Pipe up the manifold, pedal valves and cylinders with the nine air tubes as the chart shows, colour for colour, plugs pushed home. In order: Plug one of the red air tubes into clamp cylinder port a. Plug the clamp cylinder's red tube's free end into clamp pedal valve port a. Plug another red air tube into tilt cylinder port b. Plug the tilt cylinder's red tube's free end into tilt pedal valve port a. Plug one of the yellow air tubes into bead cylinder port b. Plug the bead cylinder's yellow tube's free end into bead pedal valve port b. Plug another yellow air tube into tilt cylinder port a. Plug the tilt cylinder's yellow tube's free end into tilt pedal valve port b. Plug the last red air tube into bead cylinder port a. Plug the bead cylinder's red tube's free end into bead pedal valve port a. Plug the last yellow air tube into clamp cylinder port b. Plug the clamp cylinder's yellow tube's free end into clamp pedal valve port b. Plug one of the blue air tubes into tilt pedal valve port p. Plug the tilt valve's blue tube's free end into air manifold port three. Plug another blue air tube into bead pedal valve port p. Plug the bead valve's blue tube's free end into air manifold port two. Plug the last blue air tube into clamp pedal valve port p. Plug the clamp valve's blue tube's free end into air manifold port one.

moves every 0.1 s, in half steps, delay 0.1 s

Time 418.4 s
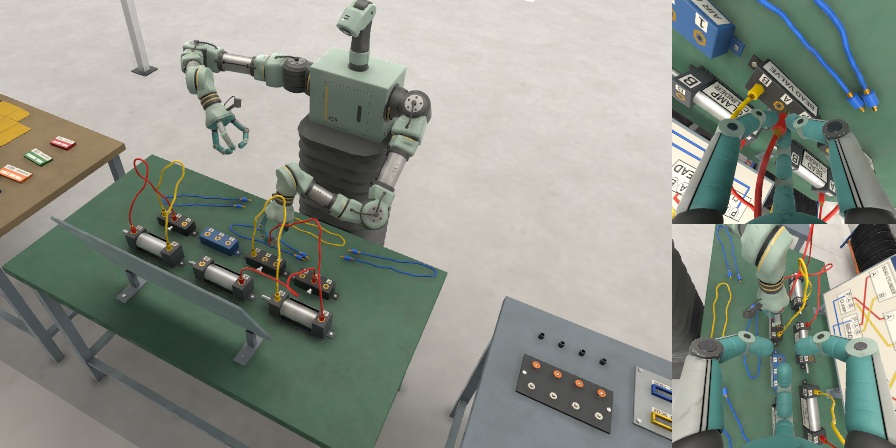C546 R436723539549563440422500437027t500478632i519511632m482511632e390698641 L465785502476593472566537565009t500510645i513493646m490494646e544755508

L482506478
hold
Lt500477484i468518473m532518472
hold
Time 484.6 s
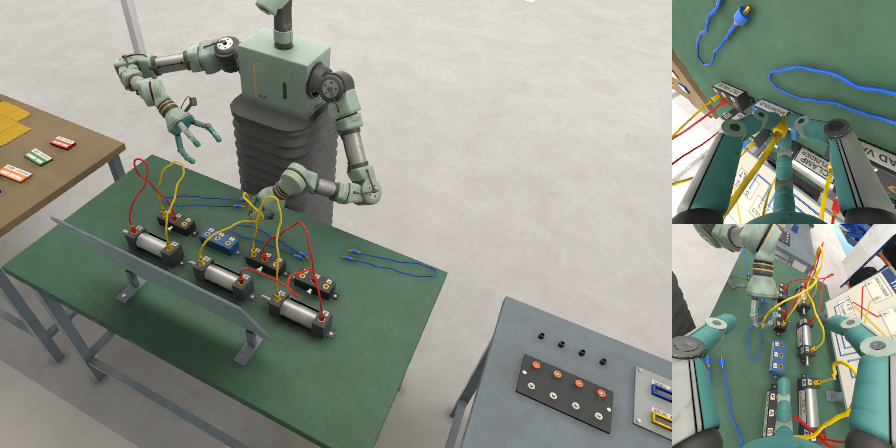C546 R403730554566550444435502424107t500435647i552530647m449529647e327715642 L449786529439579500579561512009t500511644i511494646m488493646e542770553

R434450539518530522500t500508500i490494500m510494500 L653484431508442475500e608426493
R450462528513522517500t500508500i490494500m510494498 L652486427506440478500e604424500
R470476519509514510500t500508500i490494496m510494494 L649488423502440479500e595426507
Rt500509500i490494491m511494490 L640490414501440481500e579434507
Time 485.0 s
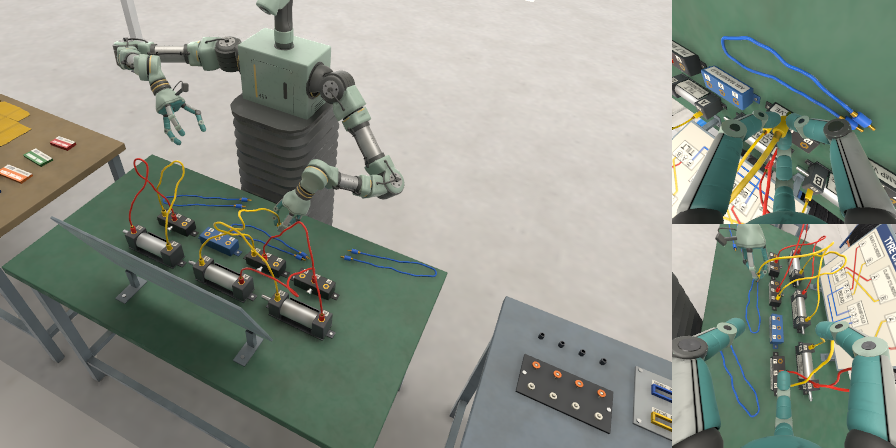C546 R392723559550563440423501436082t500445647i540523647m461522646e325704651 L473784518452587486578549539009t500511644i511494646m488493646e560759551

R495494505t500509500i489494487m511494488 L613498392500444484500e540456495
Rt500511495i490494489m510495491 L581506372498452486500e499480480
Rt500512491i491495494m509495496 L545514363497462490500m537513471e463502465
Rt500512488i491495498m508495499 L520516368498472492500e441514458
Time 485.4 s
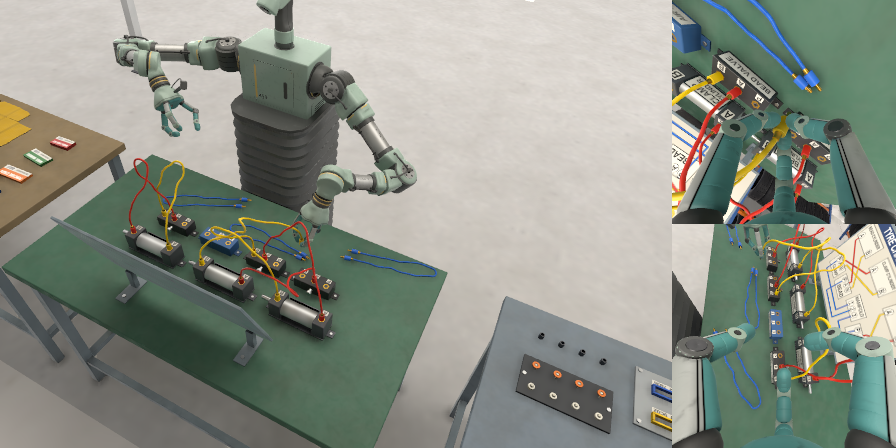C546 R391722560548564440422501437056t500455646i528516635m473515634e325703652 L490784503465590475568543559009t500511644i511494646m488493646e569751551

Rt500512490i495497500m505497500 L505516391498480494500
Rt500509494i496497500m503498500 L500512417497486497500
Rt500507498 L499506452
Rt500505500 L500502477
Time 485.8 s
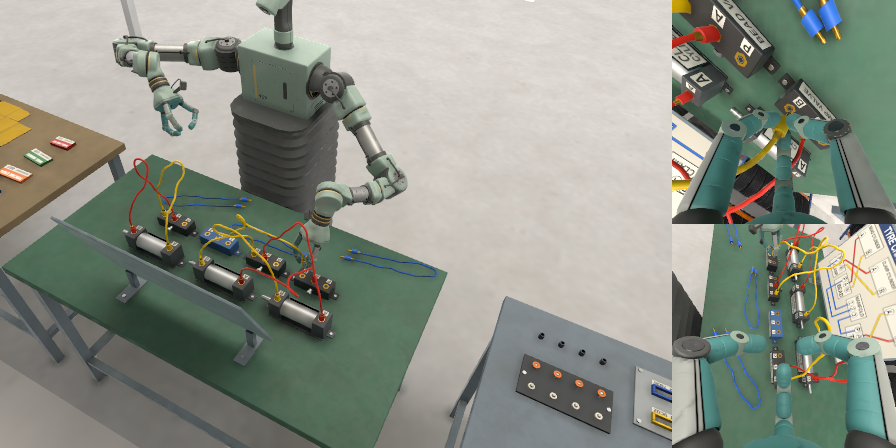C546 R391723560548564441422501437034t500471633i520512633m480511633e325703652 L492787484472591471561541568009t500511644i512494646m488493646e561752545

Rt500505500i499500500
Rt500499499i498500499m501499499 Lt500478485i467519472m532519473
Rt500503500i499500500m501500500 L500498500500498500500
hold
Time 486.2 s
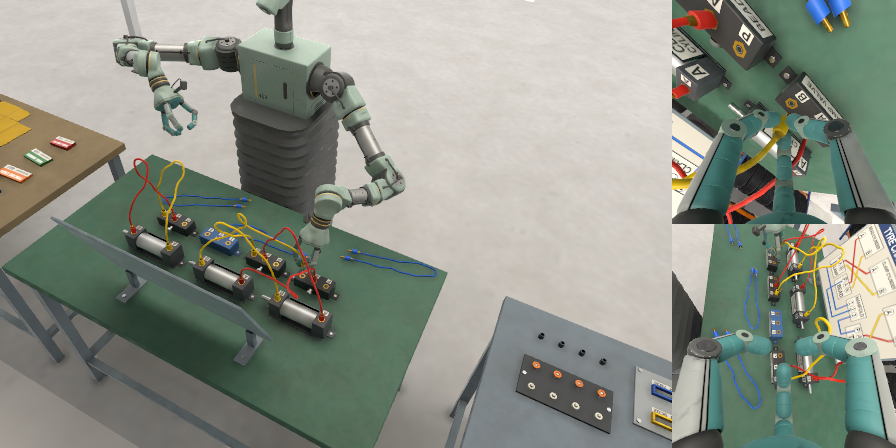C546 R391722560548564440422501437029t500475632i518511632m481511633e325703652 L492787481472591469560542568009t500511644i512494646m488494646e559753544

Rt500503500
L501496502
hold
hold
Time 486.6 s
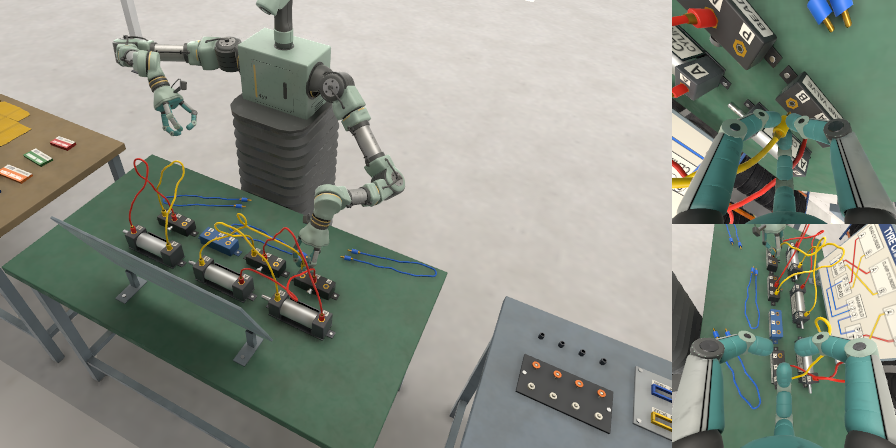C546 R391723560548564440422501437027t500478633i518511633m482511633e325703652 L492787481473591469560541569009t500511644i512494646m488494646e559753544

hold
hold
hold
hold
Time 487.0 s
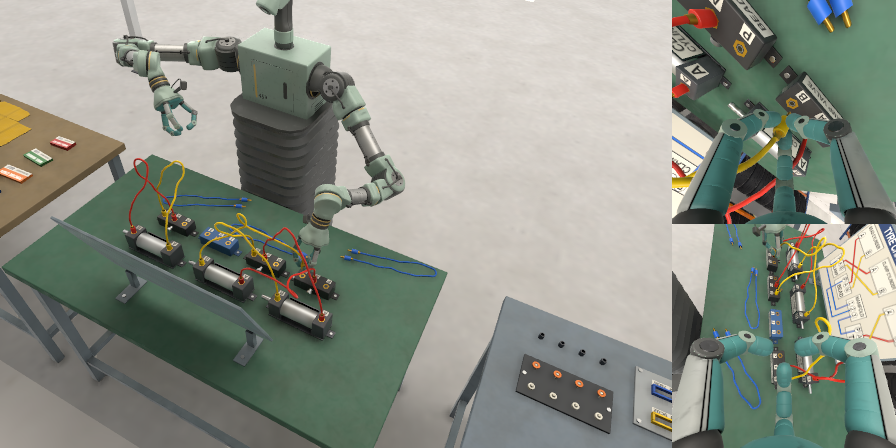C546 R391723560548564440422501437027t500478633i518511633m482511633e325703652 L492787481473591469560541569009t500511644i512494646m488494646e559753544

hold
hold
hold
hold
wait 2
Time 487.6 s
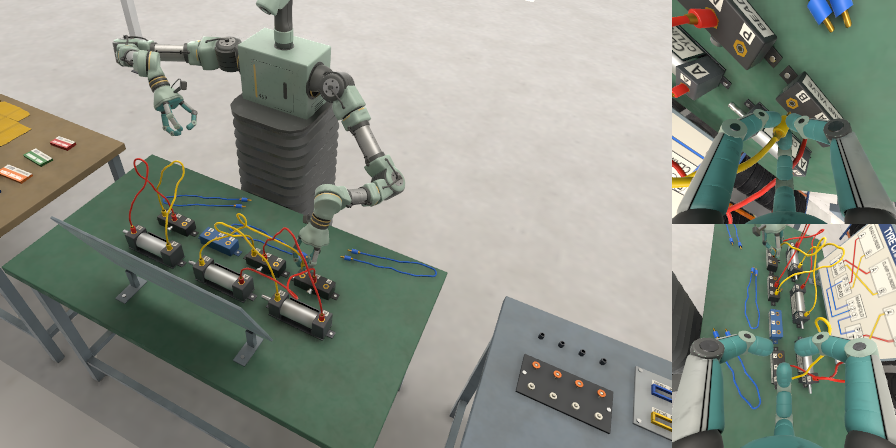C546 R391723560548564440422501437027t500478633i518511633m482511633e325703652 L492787481473591469560541569009t500511644i512494646m488494646e559753544

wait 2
L501500502
L498514499
L495526495502500501500
L495530497
